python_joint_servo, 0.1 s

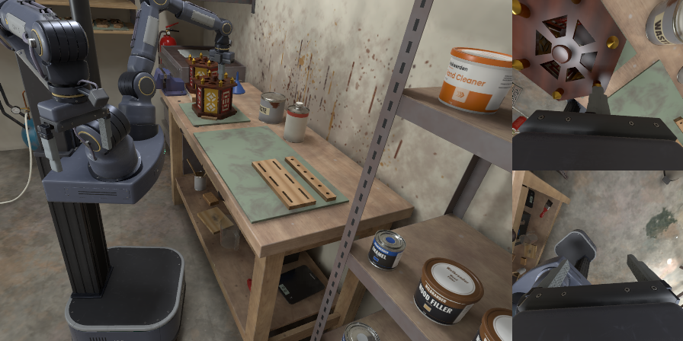R joints 25 -33 -22 108 -26 88 -16, 103 -455 1187, 0 0 -100, -53 -85 0, 110. L joints 48 13 17 85 -21 72 36, 377 504 1102, 1 0 -100, 89 -45 1, 0. Torso joints 577. Base. Camera 387 -1089 1546, 11 85 -51, 99 -7 10
right.servo_j([0.440, -0.580, -0.378, 1.889, -0.446, 1.534, -0.275])
right.gripper.move(0.110)
left.servo_j([0.838, 0.229, 0.291, 1.481, -0.374, 1.261, 0.628])
left.gripper.move(0.000)
torso.move(0.577)
base.move(0.000, 0.000, 0.000)

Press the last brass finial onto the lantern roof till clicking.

right.servo_j([0.441, -0.580, -0.372, 1.888, -0.445, 1.538, -0.272])
left.servo_j([0.843, 0.254, 0.281, 1.508, -0.381, 1.219, 0.633])
torso.move(0.576)
base.move(0.000, 0.000, 0.001)
